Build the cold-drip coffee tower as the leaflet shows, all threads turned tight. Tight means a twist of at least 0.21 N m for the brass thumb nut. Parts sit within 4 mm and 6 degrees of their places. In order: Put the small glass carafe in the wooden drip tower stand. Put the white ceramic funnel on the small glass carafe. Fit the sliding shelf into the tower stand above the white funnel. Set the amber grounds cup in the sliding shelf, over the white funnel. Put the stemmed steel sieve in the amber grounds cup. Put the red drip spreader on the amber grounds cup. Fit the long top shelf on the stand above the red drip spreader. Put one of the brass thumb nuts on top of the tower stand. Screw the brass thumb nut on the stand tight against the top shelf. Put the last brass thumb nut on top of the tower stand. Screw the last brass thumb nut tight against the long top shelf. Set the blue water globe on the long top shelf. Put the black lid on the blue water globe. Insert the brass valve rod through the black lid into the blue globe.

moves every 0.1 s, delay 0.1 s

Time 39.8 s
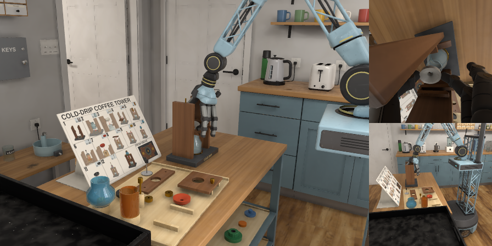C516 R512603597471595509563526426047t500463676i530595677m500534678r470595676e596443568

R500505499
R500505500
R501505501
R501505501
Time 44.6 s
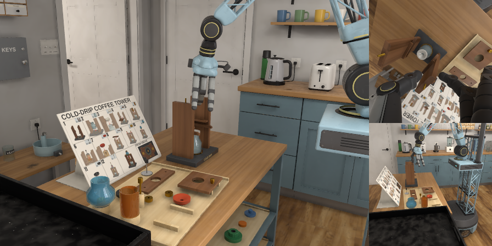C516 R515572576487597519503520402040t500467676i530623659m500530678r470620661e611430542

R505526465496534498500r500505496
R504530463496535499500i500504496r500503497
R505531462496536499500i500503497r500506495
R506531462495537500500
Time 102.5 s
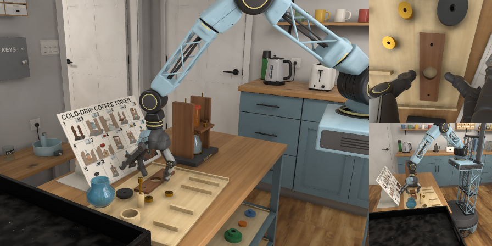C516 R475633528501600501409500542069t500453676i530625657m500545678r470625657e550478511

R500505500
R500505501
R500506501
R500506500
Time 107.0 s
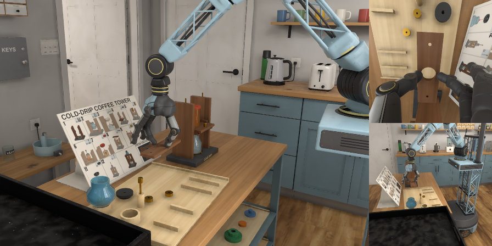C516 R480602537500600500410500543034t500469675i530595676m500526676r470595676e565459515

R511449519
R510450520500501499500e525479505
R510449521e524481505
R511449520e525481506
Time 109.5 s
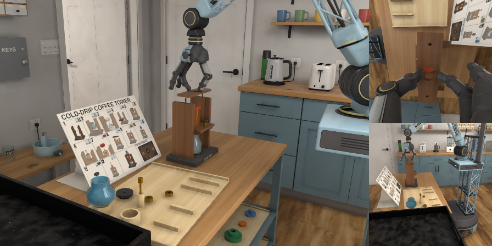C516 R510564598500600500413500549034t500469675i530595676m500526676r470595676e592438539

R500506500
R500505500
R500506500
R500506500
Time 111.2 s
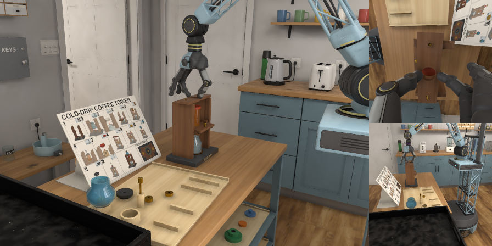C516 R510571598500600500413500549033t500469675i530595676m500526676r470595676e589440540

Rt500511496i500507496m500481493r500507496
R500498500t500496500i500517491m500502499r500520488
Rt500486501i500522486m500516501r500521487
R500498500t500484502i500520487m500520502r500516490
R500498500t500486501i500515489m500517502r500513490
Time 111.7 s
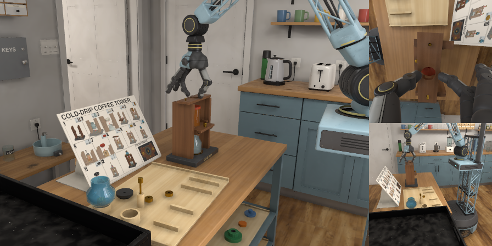C516 R510570598500600500413500549046t500463675i530613666m500533677r470613666e589440540

Rt500493501i500509493m500507501r500510492
R500499500
R500498500t500499500
R500497500i500501499
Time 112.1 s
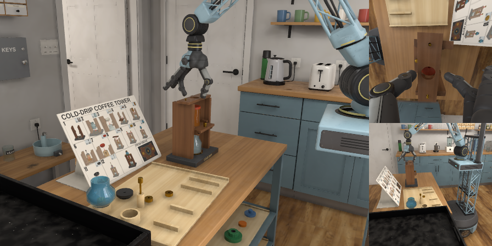C516 R510569598500600500413500549067t500454676i530624658m500544678r470624657e590440540

R501491500
R501485500
R500483500
R500485500i500502498
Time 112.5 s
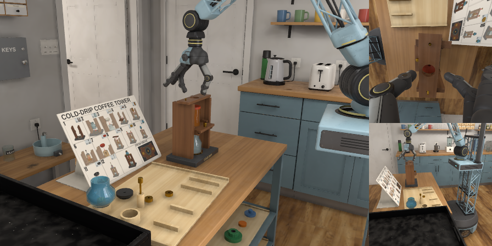C516 R510565598499600500413500549067t500453676i530623658m500544678r470625657e592438539

R500491501
hold
hold
hold
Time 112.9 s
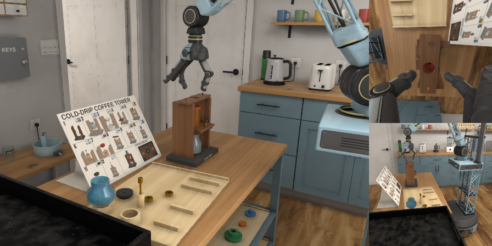C516 R510562598500600500413500549067t500453676i530623659m500544678r470625657e593437539

R497501491500493500500t500502500i500502498m500498500
R493501482500485500500t500505500m500495500
R489502471500476500500t500509500m500491500
R487503464500469500500t500511500m500489500
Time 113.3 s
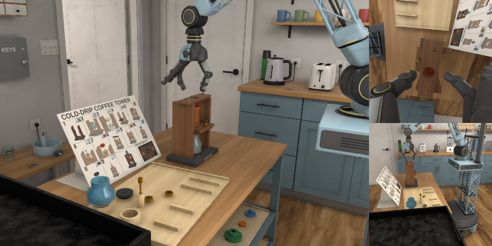C516 R508562593500600500407500536063t500456676i530622659m500542678r470625657e594437538

R485504460500464500500t500504500m500498500
R484504457500462500500t500508499i500501499m500489498r500497502
R484505456500462501500t500502500i500503497m500498500r500500499
R484505456500462501500t500505500i500503497m500495500r500501499
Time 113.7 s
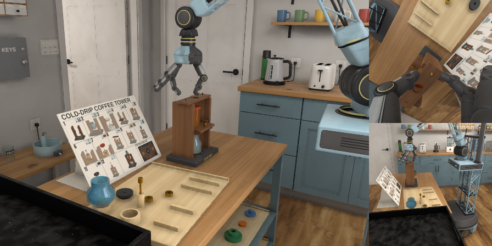C516 R502564576500600500401500484045t500464676i530621660m500532678r470623658e594437536

R484510457500462500500t500507498i500503498m500492498r500501500
R484516457500462500500t500516496i500499501m500477493r500497503e488506494
R484527457499463500500t500501500i500503497m500500501r500500501
R484534457499463501500
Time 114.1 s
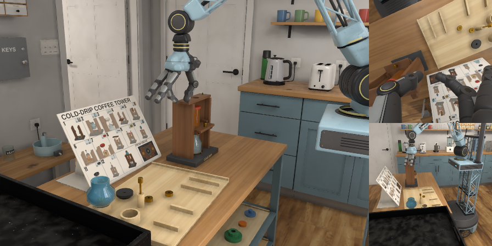C516 R496569557500600500425500433021t500473674i530622659m500518674r470623659e592438534

R484539458499463501500t500494502m500512504
R484539457499463501500i500504496
R485539457500463500500m500502500
R485539458500463501500
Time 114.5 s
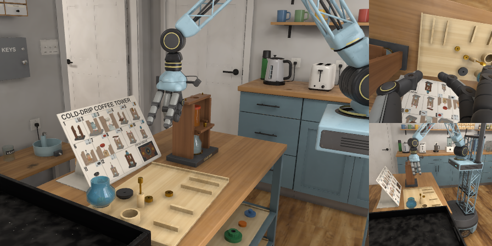C516 R490586539500600499471499404036t500469676i530622660m500529678r470624657e582444533

R484539458499463501500
R484539458499464501500
R484539458499464501500e470527494
R484539457499463501500
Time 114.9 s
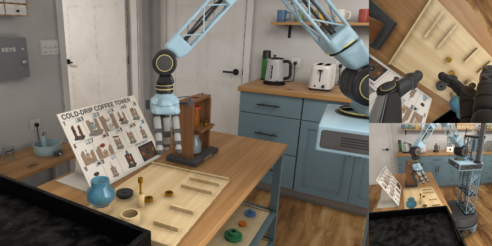C516 R484603520501600499525499403037t500469676i530622660m500529678r470624657e570454533

R484539458499463501500
R484539459500464501500
R486536461500466501500
R488532464499469500500
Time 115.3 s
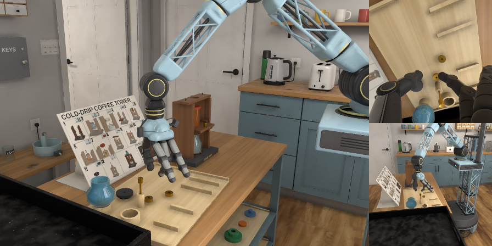C516 R477619502502600499572498430037t500469676i530622660m500529678r470624657e557467529

R490525473499477500500
R493517482499484501500
R497508490500492501500
R499502497500497501500
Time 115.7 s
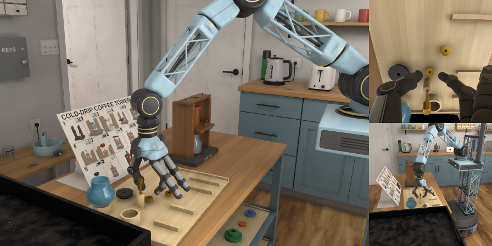C516 R474628492502600499589498455037t500469676i530622660m500529678r470624657e549478527

hold
hold
hold
R500502500
R500504501
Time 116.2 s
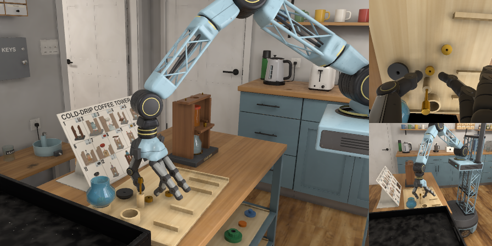C516 R474629492501600499590498457037t500469676i530622660m500529678r470624657e548479526

R500505501500501500500
R500505500
R500506500
R499506500
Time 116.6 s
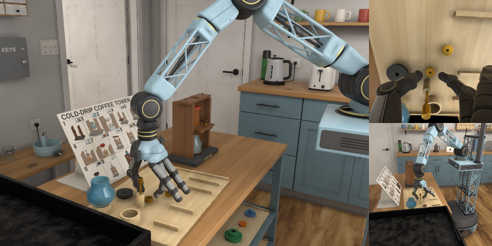C516 R474631492501600499590498456037t500469676i530622660m500529678r470624657e547480526

R499505500
R500504500
R500505500
R500505501
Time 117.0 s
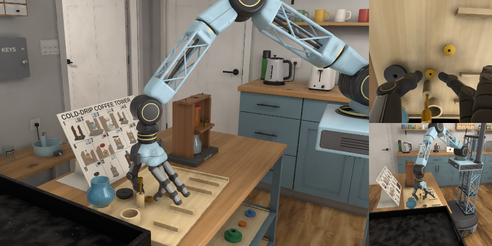C516 R473633492502600499590498456037t500469676i530622660m500529678r470624657e546482526

R500505501
R500505500
R500505500
R500505500
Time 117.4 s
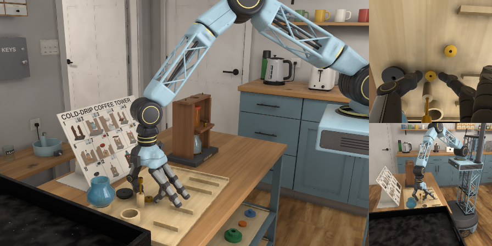C516 R473635492501600499590498456037t500469676i530622660m500529678r470624657e546483526

R501500500
Rt500498501
hold
hold
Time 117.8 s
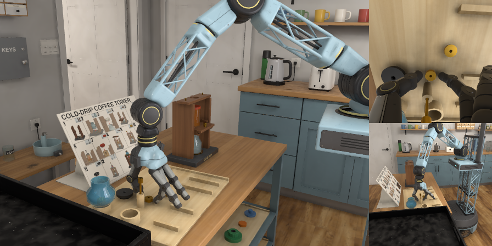C516 R473636492501600499590499456037t500469676i530622660m500529678r470624657e546483526

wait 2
Rt500502500i500503497m500497500
Rt500505500m500495500
Rm500495500
Rt500505500m500495500
Rt500505500m500495500
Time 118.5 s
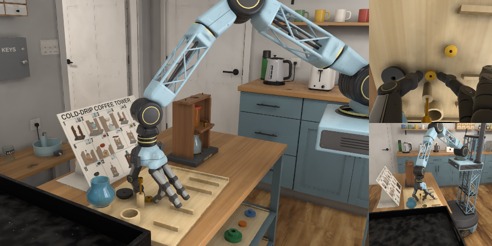C516 R473636492501600499590499456031t500471676i530621660m500526678r470624657e546483526

Rt500505500m500495500
Rt500505500m500495500
Rt500501500m500497499
Rt500504498i500502499m500493497r500497503
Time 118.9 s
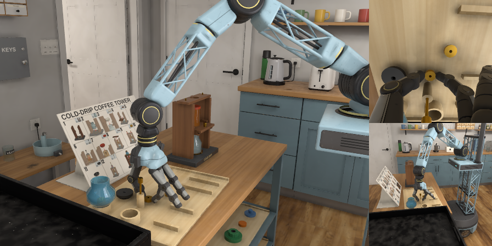C516 R473635492501600499590499456024t500475676i530621660m500522679r470624657e546483526

Rt500507497i500497502m500488495r500493506
Ri500493506
Rt500508497i500492506r500492506
Rt500508498i500492506r500492506
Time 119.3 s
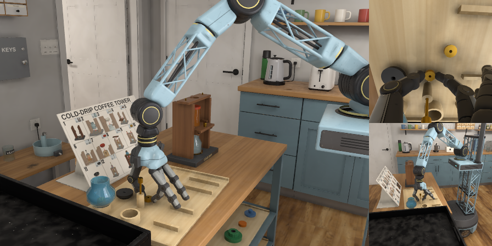C516 R473636492501600499590499456023t500475676i530619662m500521678r470619662e546483526

Ri500492506r500492506
Ri500492505r500492505
R500496500i500493505r500492505
R500487500i500497502r500492505
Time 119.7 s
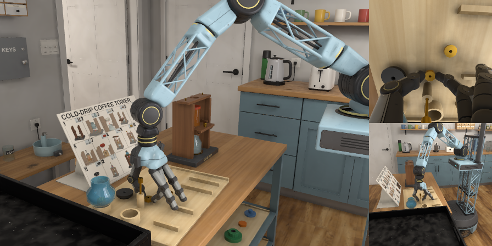C516 R473636492501600499590499456022t500475676i530609669m500521678r470610668e546483526

R501476503i500497502r500492505
R504466510i500501499r500492504
R509463520499501500500
R513463531499502500500
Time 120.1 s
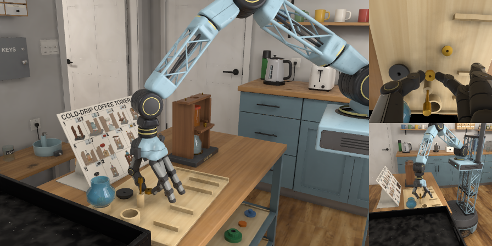C516 R474627493501600499590499456022t500475676i530602674m500521678r470601674e549477528

R516465538500502499500r500496501
R517466540500502499500
R517466539500502500500
R517466540500502500500
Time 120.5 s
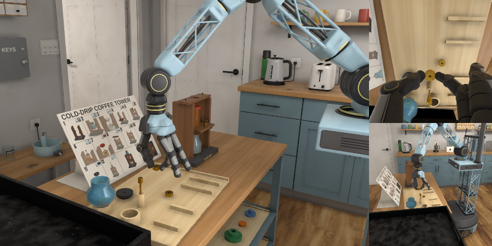C516 R480612508501600499589498454022t500475676i530603674m500521678r470595676e559465538

R517466540500502499500e529475516
R517467540500502499500
R516466540500502499500
R517466541500502499500
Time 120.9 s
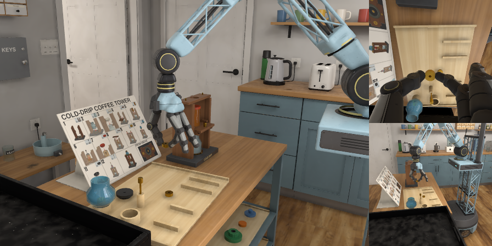C516 R486598525501600498587499451022t500475676i530603674m500521678r470594676e572454546

R517466540500502499500
R517467539501502499500
R517466539501502500500
R517466540500502500500
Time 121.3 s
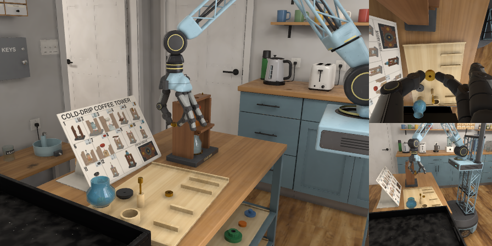C516 R493583542501600499586498449022t500475676i530603674m500521678r470594676e585445553

R517467540500502499500
R517469541500502499500
R517471542500503499500
R519473545500503500500
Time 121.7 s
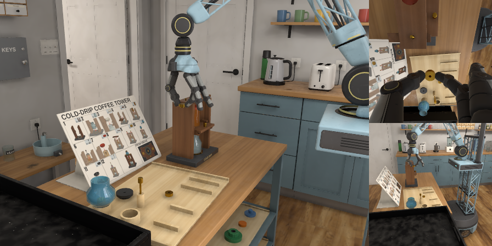C516 R500569559501600499584498446022t500475676i530603674m500521678r470594676e597439556

R520477546500502500500
R520481547500502500500e517493504
R520483548501503499500
R520486549501503499500
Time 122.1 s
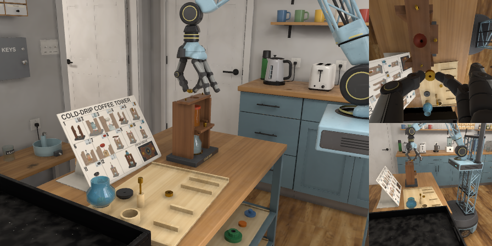C516 R507560576501600498583498444022t500475676i530603674m500521678r470594676e607435559

R521488549500502500500
R521489550500502500500
R520491548500503500500
R518497542
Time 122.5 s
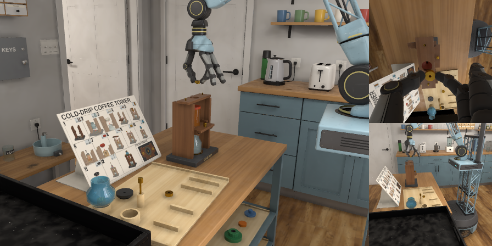C516 R516554600501600498580498440022t500475676i530603674m500521678r470594676e612434563

R514506533501502500500
R507514517
R502516504
R500510499
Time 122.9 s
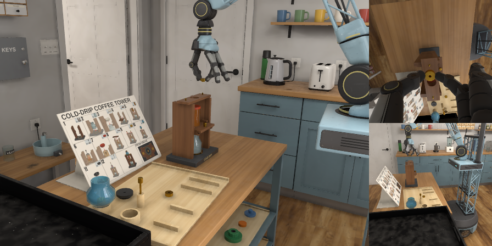C516 R521555614501600498578498438022t500475676i530603674m500521678r470594676e613435568

R500503500
hold
hold
R500500500
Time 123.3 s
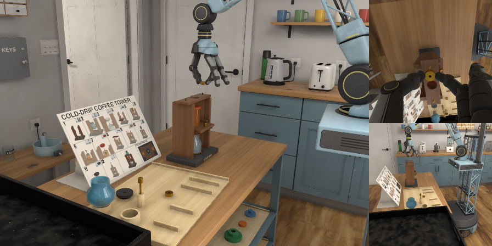C516 R521558614501600499578499438022t500475676i530603674m500521678r470594676e612436569

R501502500
R500505500
R500506501
R500506501
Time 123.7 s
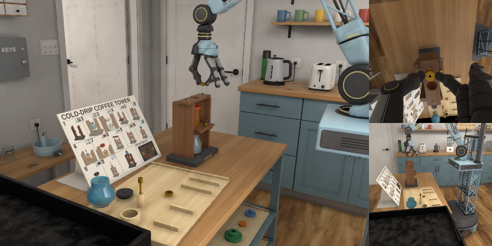C516 R521559614501600499578499438022t500475676i530603674m500521678r470594676e612436569

R500505500
R500505500
R500505500
R500506500
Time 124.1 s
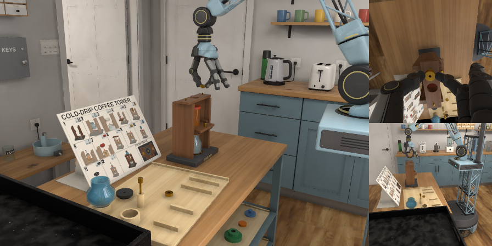C516 R521562614501600499578499438022t500475676i530603674m500521678r470594676e611436570

R500506500
R500505499
R500505499
R500505500
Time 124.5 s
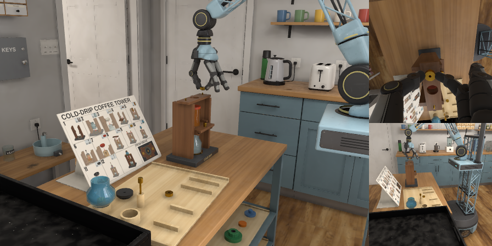C516 R521564614501600499578499438022t500475676i530603674m500521678r470594676e610437571

R500506500
R500506500
R500505500
R500505500
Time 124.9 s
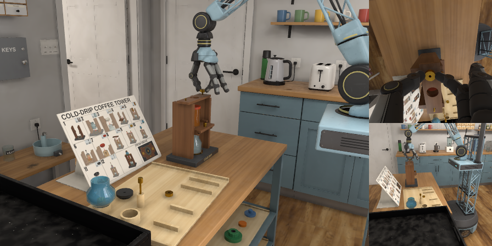C516 R521567614501600499578499438022t500475676i530603674m500521678r470594676e609438571

R501506500
R501506500
R501505500t500508497m500490497
R500499500
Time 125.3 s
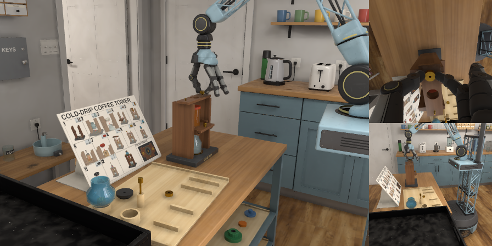C516 R521569614501600499578499438022t500475676i530603674m500520677r470594676e609438572

hold
hold
hold
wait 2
R501500499500507500500t500507498m500491498
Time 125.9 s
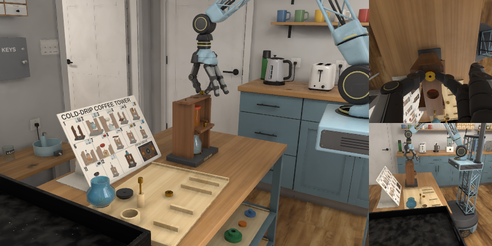C516 R521569614501600499578499438022t500475675i530603674m500521678r470594676e609438572

R501500499500515500500t500506498m500493498
R501500499500525500500r500501500
R501500499500534500500t500505498i500506496m500494498r500502499
R500500499500541500500i500507495m500495499r500504499
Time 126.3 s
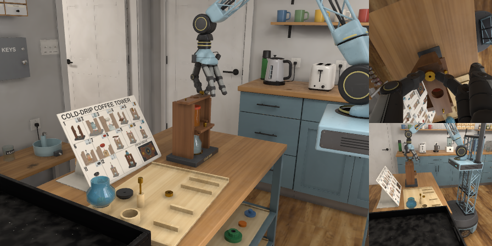C516 R521569614500600499559499419023t500475675i530603674m500521678r470595676e608438571

R500500499499545500500i500508495r500505498
R500500500499547500500t500505499i500508495m500496499r500505498
R500500500500547500500i500508495r500504498
R500500499500546499500
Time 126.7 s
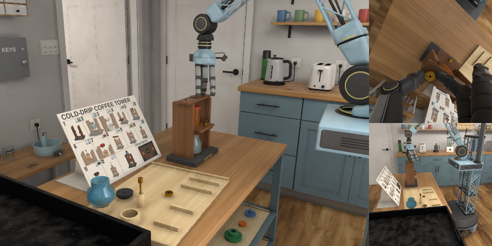C516 R521569614499600498506498400023t500475675i530608671m500521678r470599674e606437567

R500500499500546499500i500503498r500503498
R499500500500546500500
R499500499500546500500r500502499
R499500499500545500500r500502499
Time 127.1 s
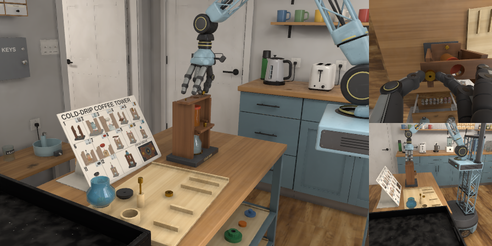C516 R521569614498600499435498424023t500475676i530613667m500521678r470603672e604437562

R499501500500544500500
R499500500500544500500e491500487
R499500500500545500500
R499501500500545500500
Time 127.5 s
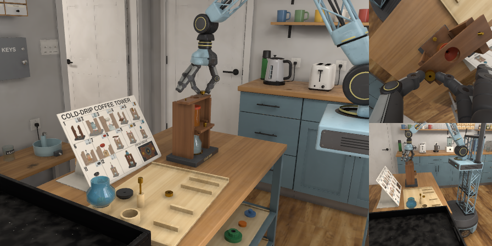C516 R520569614498600500402498479023t500475676i530613667m500521678r470604671e601437557

R500501501500544500500
R500500501500544500500
R499500501500545500500
R500501501500546500500
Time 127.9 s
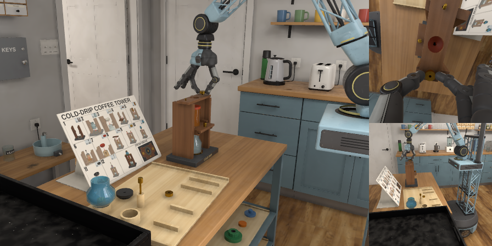C516 R520569614498600501410498544023t500475676i530613667m500521678r470604671e598437552

R500501501500546500500
R500500501500546500500
R500500501500547500500e487505486
R500501501500547500500
